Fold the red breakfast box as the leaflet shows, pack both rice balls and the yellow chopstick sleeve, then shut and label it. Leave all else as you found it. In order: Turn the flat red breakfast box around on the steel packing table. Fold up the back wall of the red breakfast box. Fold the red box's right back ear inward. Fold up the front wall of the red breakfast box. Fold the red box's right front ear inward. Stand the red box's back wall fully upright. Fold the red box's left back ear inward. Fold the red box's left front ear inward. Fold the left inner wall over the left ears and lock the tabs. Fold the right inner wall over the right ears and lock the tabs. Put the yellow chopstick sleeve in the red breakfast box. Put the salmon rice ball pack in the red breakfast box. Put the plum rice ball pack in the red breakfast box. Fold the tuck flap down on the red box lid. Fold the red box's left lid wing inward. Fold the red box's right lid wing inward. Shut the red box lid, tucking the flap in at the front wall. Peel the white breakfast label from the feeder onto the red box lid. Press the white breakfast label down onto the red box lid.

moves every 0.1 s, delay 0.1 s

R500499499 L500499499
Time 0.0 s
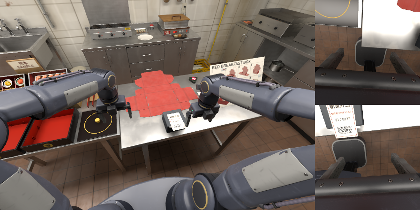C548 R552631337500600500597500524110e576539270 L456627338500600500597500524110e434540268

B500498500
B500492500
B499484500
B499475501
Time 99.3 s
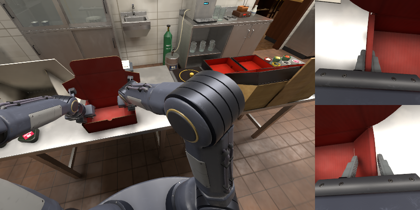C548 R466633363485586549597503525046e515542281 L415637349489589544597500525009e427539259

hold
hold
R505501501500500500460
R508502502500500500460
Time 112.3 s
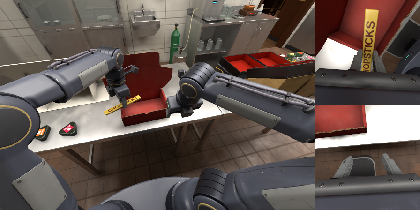C548 R523606331493595530597500524070e587543262 L470613350500600499552500414023e444543277

L559503508501527500500
L542512505501519500500
L520522502500509499500
L504532500
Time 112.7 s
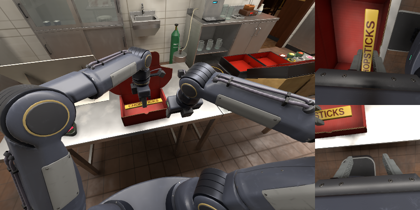C548 R523606331493595530597500524070e586543262 L488618352500600500526500404023e451547284

L499537499
L499538499e505505507
L499536499
L500528499
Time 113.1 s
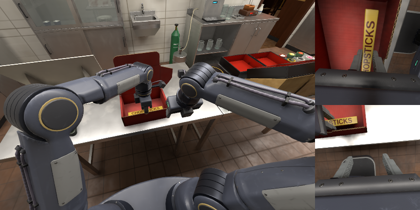C548 R523606331493595530597500524070e587543262 L488633353500600499526499403023e453549288

L499520499
L499510499
hold
hold
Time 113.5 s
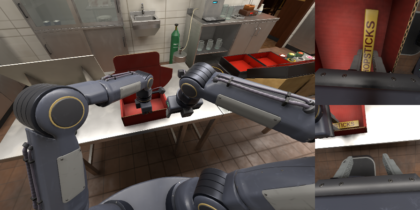C548 R523606331493595530597500524070e587543262 L488639352500600500526500404023e453550289

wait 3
R498499498 L499499499
hold
hold
L499500499
hold
L499499499500500500508
hold
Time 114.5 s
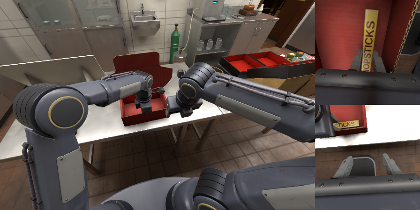C548 R523606330493595530597500524070e587543262 L488639352500600500526499404023e453550289

hold
hold
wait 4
L500497499
L500484499
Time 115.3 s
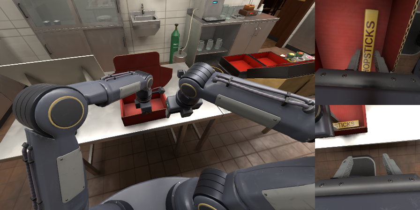C548 R523606330493595530597500524070e587543262 L488639352500600500526499404031e453550289

L500467499
L499453499
L498449498501499500500
L489452496501490500500
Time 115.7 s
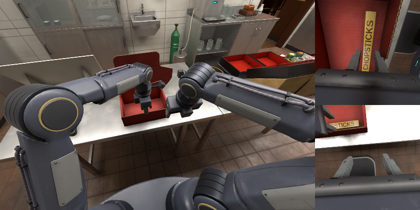C548 R523606330493595530597500524070e587543262 L488625352500600500526500404031e451547284

L479463494502480500500
L468476492502471500500
L461488490503466500500
L452496488503465499500
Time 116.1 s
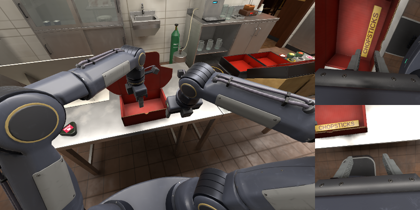C548 R523606330493595530597500524070e587543262 L478612350500600503554502416031e446542276

L447499487503467499500
L444501486503471499500
L444503487502476499500
L444504487502481499500
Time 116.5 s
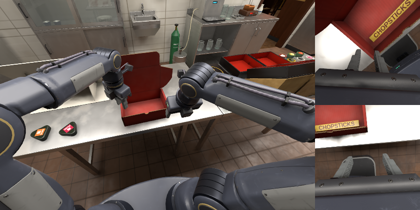C548 R523606330493595530597500524070e587543262 L457612345499600507585504448031e437539265

L445505487501484500500
L446506486501486500500
L447506487501487499500
L446507487502488499500
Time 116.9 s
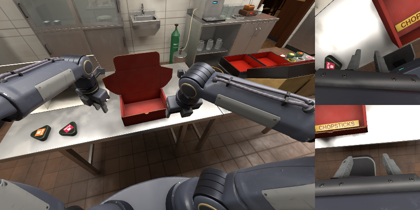C548 R523606331493595530597500524070e587543262 L435614340499600509595504468031e430538258

L446507487502489499500
L448507487501489500500
L446507486501488500500
L448507487501489499500
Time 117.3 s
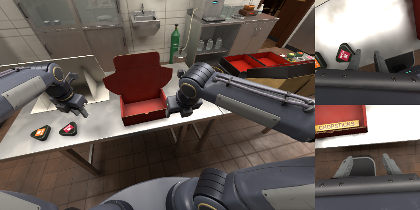C548 R523606331493595530597500524070e587543262 L413617335499599510599503484031e426539254

L445506487501488499500
L446506487501488499500
L447507487502489500500e495503506
L447507487502489500500
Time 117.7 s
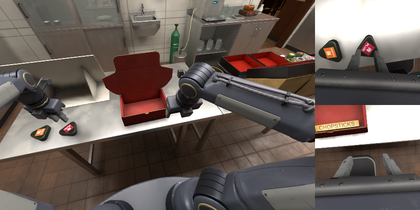C548 R523606331493595530597500524070e587543262 L391620329499599511600501501031e422540255

L447507487501489500500
L447507487501488499500
L450506488501489499500
L468504492501493500500
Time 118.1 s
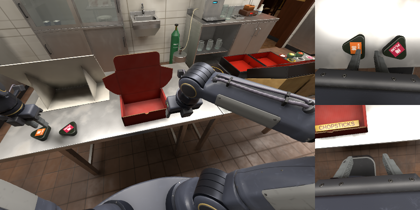C548 R523606331493595530597500524070e587543262 L369624324498599513598500517031e418543260

hold
hold
hold
L501499499
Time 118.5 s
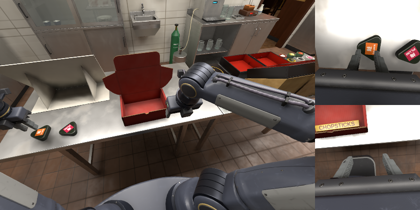C548 R523606331493595530597500524070e587543262 L363624323497599513598500521031e417543261

hold
hold
L502499499
hold
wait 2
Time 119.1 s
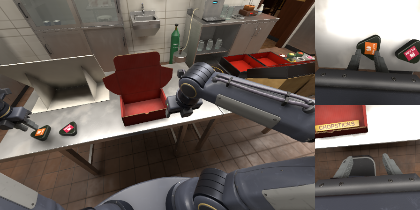C548 R523606331493595530597500524070e587543262 L364624323497599513598500521031e417543261

L500501500500500500540
L500503500500500500540
L500505500500500500540
L500505499500500500540
L500505499500500500540
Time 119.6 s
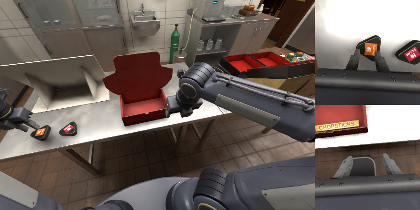C548 R523606331493595530597500524070e587543262 L364626323497599513598500521049e417544262

L500506500501501500531
L500514500
L500523500
L500527499
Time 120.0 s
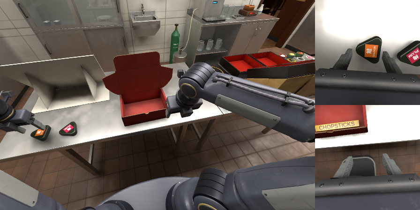C548 R523606331493595530597500524070e587543262 L363631323497599514598500520077e416545264

L500524499
L501514499
hold
hold
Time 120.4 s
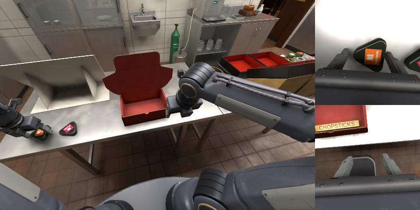C548 R523606331493595530597500524070e587543262 L363639323497599514598500520088e415546266

L500499499
L500499499500500500497
hold
hold
L501499499500500500497
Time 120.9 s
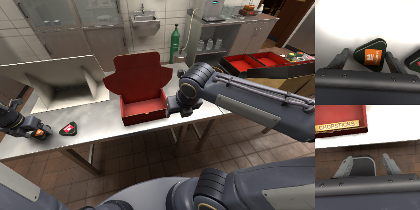C548 R523606331493595530597500524070e587543262 L363639323497599514598500520085e415546266

hold
L500499499500500500497
hold
L500499500500500500497
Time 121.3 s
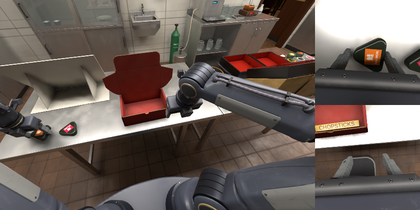C548 R523606331493595530597500524070e587543262 L363639323497599514598500520079e415546266

hold
L501499499500500500497
hold
L501499499500500500497
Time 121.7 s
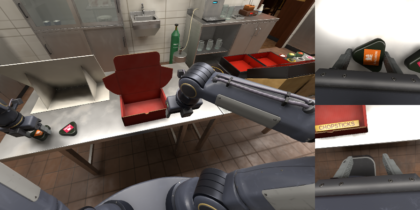C548 R523606331493595530597500524070e587543262 L363639323498599514598500520073e415546266

hold
L500500500500500501497
hold
L500500499500500500500
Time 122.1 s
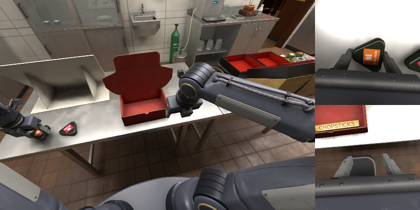C548 R523606331493595530597500524070e587543262 L363639324497599514598500520069e415546266

L500500499500500500496
L501500499500500500509
hold
hold
hold
